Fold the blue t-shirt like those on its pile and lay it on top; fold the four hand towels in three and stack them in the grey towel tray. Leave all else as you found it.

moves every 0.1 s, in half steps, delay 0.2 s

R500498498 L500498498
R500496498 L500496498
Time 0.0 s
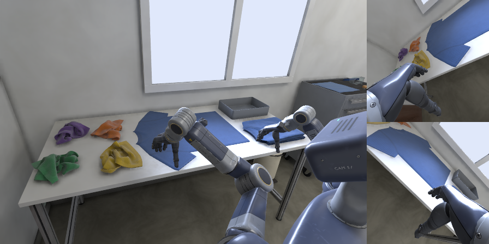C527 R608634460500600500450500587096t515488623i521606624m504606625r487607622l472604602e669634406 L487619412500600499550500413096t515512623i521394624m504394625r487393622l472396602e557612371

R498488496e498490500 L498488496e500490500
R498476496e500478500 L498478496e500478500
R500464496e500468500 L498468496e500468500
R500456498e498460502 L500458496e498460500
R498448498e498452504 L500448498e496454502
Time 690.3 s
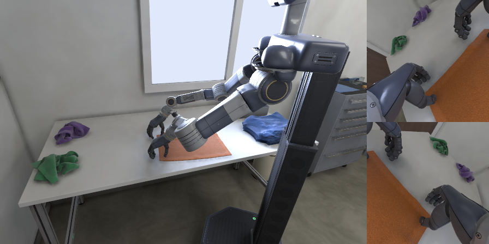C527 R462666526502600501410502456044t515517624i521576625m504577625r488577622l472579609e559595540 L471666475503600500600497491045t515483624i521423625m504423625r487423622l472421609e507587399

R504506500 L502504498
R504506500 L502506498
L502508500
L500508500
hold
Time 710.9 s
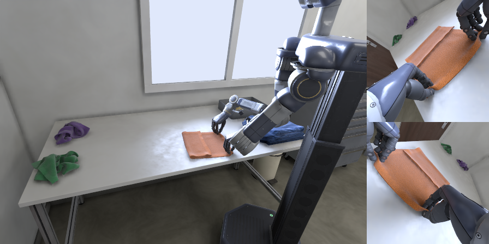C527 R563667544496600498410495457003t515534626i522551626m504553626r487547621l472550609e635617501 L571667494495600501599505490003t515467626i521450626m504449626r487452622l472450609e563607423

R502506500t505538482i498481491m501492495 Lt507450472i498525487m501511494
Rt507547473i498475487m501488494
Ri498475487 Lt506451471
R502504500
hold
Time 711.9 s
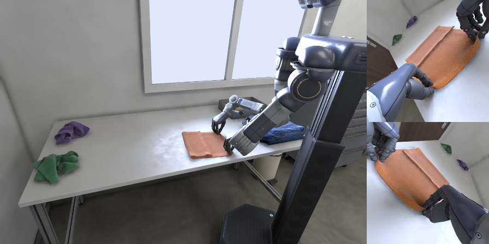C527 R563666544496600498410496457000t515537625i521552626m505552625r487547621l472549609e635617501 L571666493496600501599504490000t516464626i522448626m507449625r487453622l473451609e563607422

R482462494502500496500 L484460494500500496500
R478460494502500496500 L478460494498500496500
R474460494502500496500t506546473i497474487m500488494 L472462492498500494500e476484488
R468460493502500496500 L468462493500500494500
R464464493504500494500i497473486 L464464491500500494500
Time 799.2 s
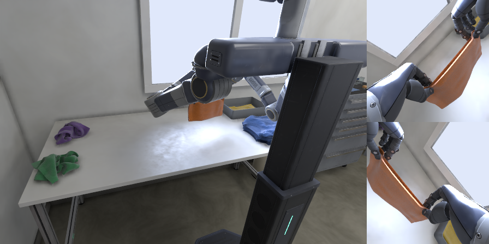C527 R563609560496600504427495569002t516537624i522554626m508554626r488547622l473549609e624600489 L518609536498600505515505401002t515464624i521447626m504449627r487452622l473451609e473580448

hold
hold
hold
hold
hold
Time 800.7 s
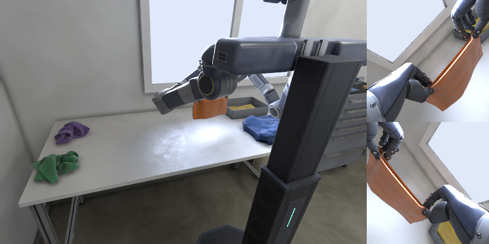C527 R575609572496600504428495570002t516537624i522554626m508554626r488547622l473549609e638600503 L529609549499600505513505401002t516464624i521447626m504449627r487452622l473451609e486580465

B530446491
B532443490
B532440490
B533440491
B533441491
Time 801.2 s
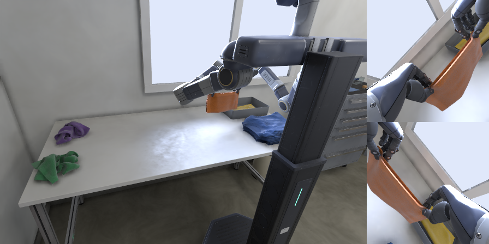C527 R603609598496600504431495572002t516537624i522554626m508554626r488547622l473549609e664600527 L556609576499600505510505401002t516464624i521447626m504449627r487452622l473451609e511580494

B532442491
B530445491
B528449492
B525454492
B522459493
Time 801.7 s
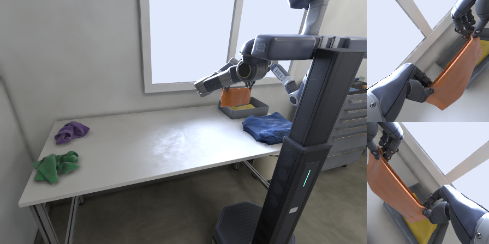C527 R633609625496600504433495574002t516537624i522554626m508555626r488547622l473549609e691600551 L586609605499600505507505400002t516464624i521447626m504449627r487452622l473451609e537580524

B519466495
B515473496
B510481497
B506489498
hold
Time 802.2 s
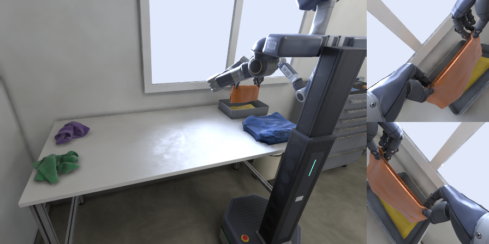C527 R652609641496600504435495576002t515537624i522554626m508555626r488547622l473549609e706600564 L605609622499600505504505400002t516464624i521447626m504449627r487452622l473451609e552580539

hold
hold
hold
hold
R502500500 L502500500
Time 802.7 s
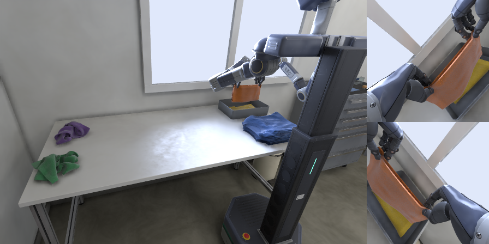C527 R653609641497600504435495576002t515537624i522554626m508555626r488547622l473549609e707600565 L606609622499600505504505400002t516464624i521447626m504449627r487452622l473451609e552580540

hold
hold
L498498496
hold
hold
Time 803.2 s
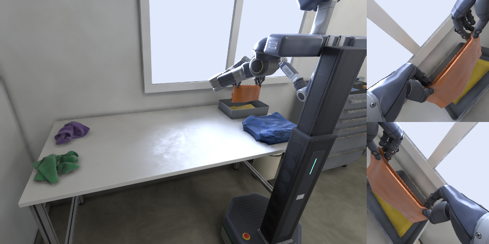C527 R653609642497600504435495576002t515537624i522554626m508555626r488547622l473549609e707600565 L606609623499600505504505400002t516464624i521447626m504449627r487452622l473451609e553580541

hold
hold
hold
hold
hold
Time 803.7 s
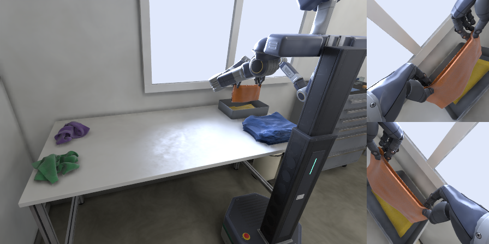C527 R653609642497600504435495576002t515537624i522554626m508555626r488547622l473549609e707600565 L606609623499600505504505400002t516464624i521447626m504449627r487452622l473451609e553580541

R506506496 L502506498
R510514494 L506514498
R512524492500502500500 L508522498500502500500
R514528490 L510528498
R516532490498502500500 L512534498498502500500
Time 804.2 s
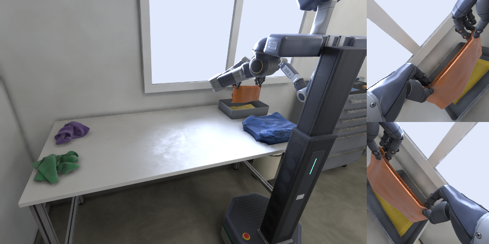C527 R654611641497600504435495576002t515537624i522554626m508555626r488547622l473549609e707602562 L607611623499600505504505400002t516464624i521447626m504449627r487452622l473451609e553581540

R516534492498504498500 L512536500498504500500
R514536494 L510536500
R510534496500502500500 L508536500500502500500
R510534498500502500500 L508536500500502500500e504508496
R510534498500504498500 L508534500500504498500
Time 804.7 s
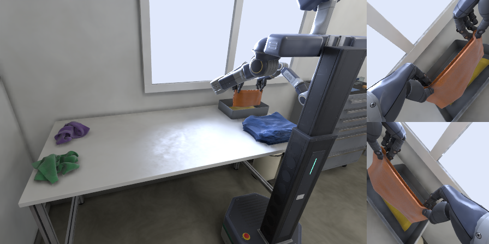C527 R658621640497600503437496578002t515537624i522554626m508555626r488547622l473549609e708606556 L610621623499600504502504400002t516464624i521447626m504449627r487452622l473451609e556585539

R506534498 L506532498
R504532498500502500500 L504532498498502500500
R504530500498502500500 L502534500498502500500
R502530502498502498500 L502532502498502500500
R498530506498502498500 L498530506498502500500
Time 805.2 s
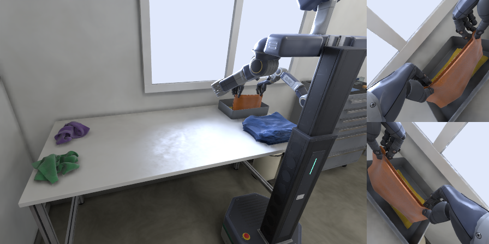C527 R660630640498600503439496579002t515537624i522554626m508555626r488547622l473549609e707608552 L612630624500600503499503400001t516464624i521447626m504449627r487452622l473451609e558588538

R496526512498500498500 L494526512498502500500
R496518514498500498500 L494520512496500500500
R496512510 L496512510
R498506504 L496506504
hold
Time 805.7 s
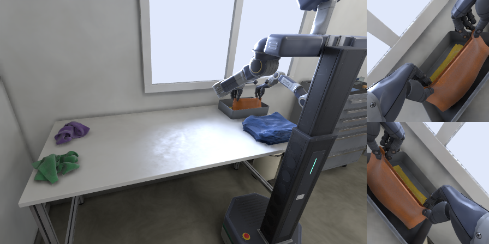C527 R659638643499600500440499580002t515537624i522554626m508554626r488547622l473549609e706608554 L611638627500600500498500400001t516464624i521447626m504449627r487452622l473451609e560588539

hold
hold
hold
R500502504498500498500 L498502504
R498504510 L498504510
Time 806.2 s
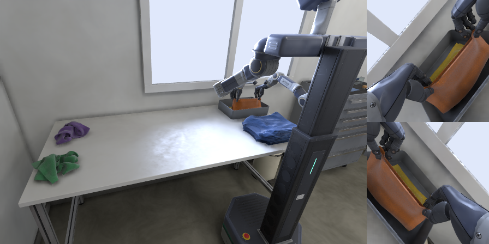C527 R659638643499600500440499580002t515537624i522554626m508554626r488547622l473549609e706608554 L611638627500600500499500400001t516464624i521447626m504449627r487452622l473451609e560588539

R498508514 L496508514498500500500
R496510518500500498500 L494512518
R496514520498500498500 L494514520498500500500
R494516522498500498500 L494514520
R494516522 L492514522498500500500e512486518
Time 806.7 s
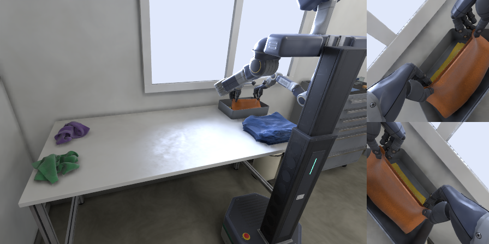C527 R658641648501600499440502580002t515537624i522554626m508554626r488547622l473549609e705605559 L610641632500600498499498400002t516464624i521447626m504449627r487452622l473451609e563587542

R494516522500500498500 L492516522e514486520
R494516520498500498500 L492518520
R494518520498500498500 L492518518498500500500
R494520518 L492518518
R494520518500500498500 L492520518
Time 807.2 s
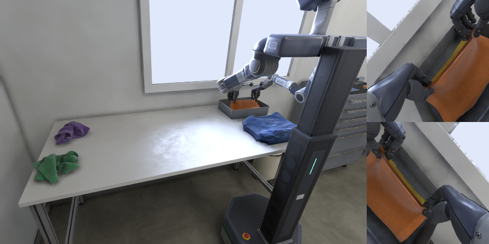C527 R657647654502600497440504580002t515537624i522554626m508554626r488547622l473549609e703601565 L608647638500600496499496400002t516465624i521448626m504449627r487452622l473451609e567585546

R494522516 L492522518
R494520516 L492522516498500500500
R494522516 L494522514
R496522514498500500500 L494522514
R496522512 L494522512
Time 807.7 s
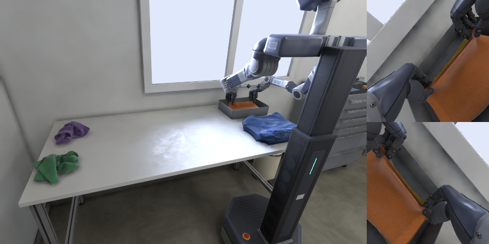C527 R655653660503600496440505580002t515537624i522554626m508554626r488547622l473549609e699597569 L607653644500600495499495400002t516465624i521448626m504449627r487452622l473451609e573583550

R496520510 L494520510
R498518506502500498500 L494516506
R498510504 L496510502
R500504500 L498504498
hold
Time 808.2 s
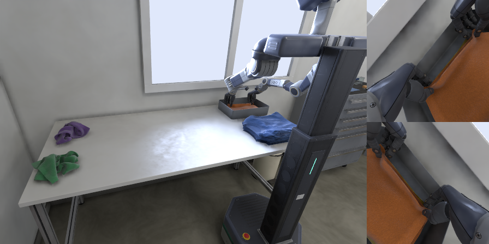C527 R654658663504600496440506580002t515537624i522554626m508554626r488547622l473549609e696594573 L605658647500600495499495400002t516465624i521448626m504449627r487452622l473451609e580582552

hold
hold
R500500496t505538480i498479490m497486493r500502500l499502500 Lt505461479i497524488m501513492r500498500l499498501
Rt502518492i499494496m497497497r499511501l498510501 L498498496t502480492i499507496m500500497r500491501l498492501
Rt500494499i500512500m497512499r499523502l499522501 Lt500505499i500487500m501487500r499481501l499479501
Rt500484501i500518500m498516500r500525501l501522500 Lt500515501i499482500m501484500r499480501l500478500
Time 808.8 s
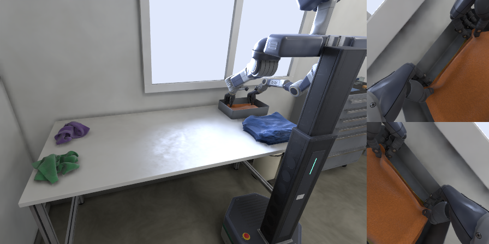C527 R654659663504600496440505580003t515537624i521555626m507555626r487551622l472552609e696594573 L606659647500600495499495400003t515464624i522446627m501447627r487449622l472448610e580583552

Rt500481501i500517500m498516499r501515499 Lt499518501i499482498m502482498r501489499l501486499
Rt500487501i500509500m499508500r501504498l501506499 Lt499513501i499490498m501489498r501492499l501493499
Rt500496500i500502500 Lt500504500i500498499m501496499
Ri500499500 Lt500499500
Rt500501500
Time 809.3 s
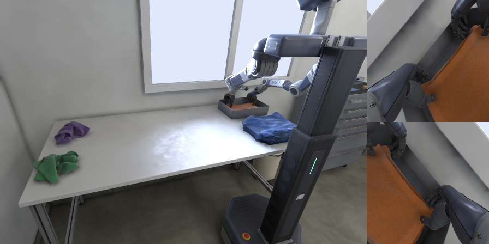C527 R654659663504600496440506580038t515520624i521573625m504573625r488573622l472574609e696594573 L605659647500600495499495400039t515481624i521426625m504427625r488428622l472425610e580582552

R498494498 L500496498
R498494500
R498494500 L498494500
hold
R498494500 L498494498
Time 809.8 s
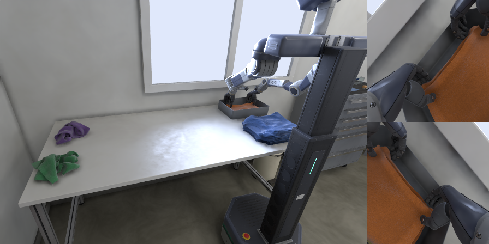C527 R654658663504600496440506580037t515521624i521573625m504573626r488573622l472575609e695594573 L605658647500600495499495400036t515479624i521427625m504427625r488427622l472425610e580582552

L498494498
R500494500 L498494500
R500494500 L500494498
L500494498
R498496498
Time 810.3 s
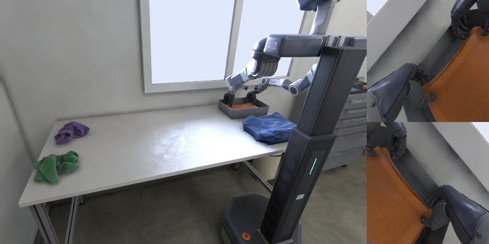C527 R654657664504600496440506580037t515521624i521573625m504573626r488573622l472575609e695593574 L605657648500600495499495400036t515479624i521427625m504427625r488427622l472425610e581582553

hold
hold
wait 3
R498498494 L498496494
L496496492
hold
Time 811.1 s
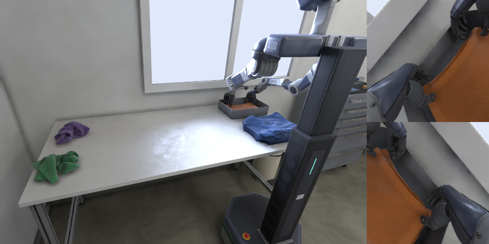C527 R653657664504600496440506580037t515521624i521573625m504573626r488573622l472575609e695593574 L605657648500600495499495400036t515479624i521427625m504427625r488427622l472425610e580581553

hold
hold
R500488498 L500488498
R500478500 L500478500
R500468500 L498468498
R498460498 L498462498
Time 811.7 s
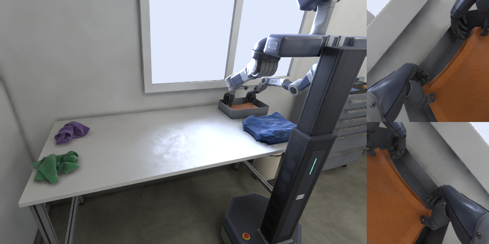C527 R653656664504600496440506580037t515521624i521573625m504573626r488573622l472575609e695593574 L605656648500600495499495400036t515479624i521427625m504427625r488427622l472425610e579581553

R498454498 L498456496
R500454496 L500452494e482484506
R502454494 L500452492e480482504
R502454490 L502454492
R502454488e514496504 L502456488
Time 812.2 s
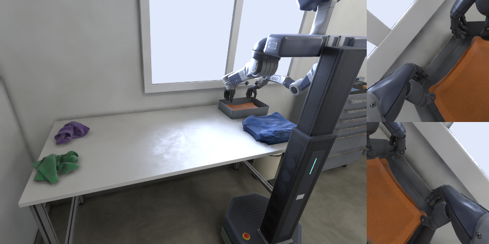C527 R653645664504600496440505580037t515521624i521573625m504573626r488573622l472575609e698592574 L604645648500600495499495400036t515479624i521427625m504427625r488427622l472425610e573578552

R502454484e516496504 L504454484
R506454482 L504454480
R506456478 L504454478
R506458478 L506458478
R504462480 L506462478
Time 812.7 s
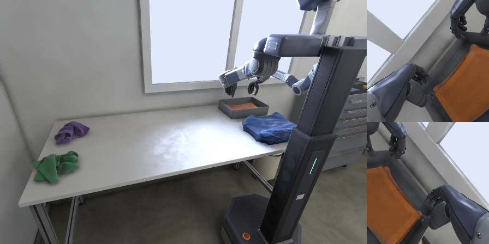C527 R654633661504600496440505580037t515521624i521573625m504573626r488572622l472575609e702593573 L605633645500600495499495400036t515479624i521427625m504427625r488427622l472425610e567577551

R504470482 L504470480
R504478484 L504478484
R502488490
R500494496 L500496496
hold
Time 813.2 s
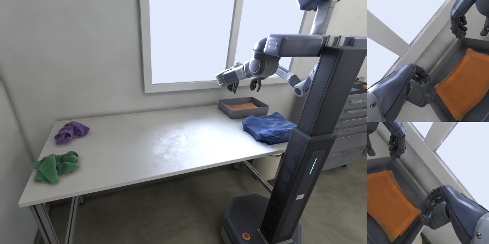C527 R655625657504600496440505580037t515521624i521573625m504573626r488573622l472575609e704594572 L607624641500600495499495400036t515479624i521427625m504427625r488427622l472425610e563576550

hold
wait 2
L500498498
L500500500
hold
hold
